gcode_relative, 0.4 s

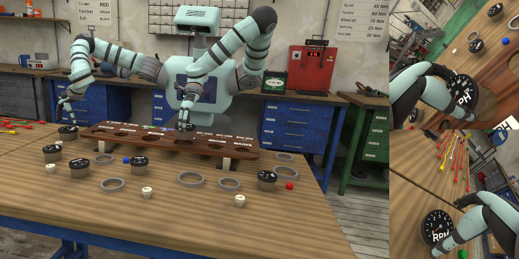R 412 -468 80, 0 0 -100, -34 -94 0, 81, tips 13 -10 103, 20 89 104, 5 90 105. L 443 25 123, 1 -1 -100, -100 -1 -1, 67, tips 13 2 105, 20 -77 105, 5 -78 105. Base. Camera 1295 215 390, -94 -17 -30, -20 98 6

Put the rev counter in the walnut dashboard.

T2 G91 G1 X-8.8 Y-2.4 Z-2.7 A0.2 B0.0 C-0.9 S52.5
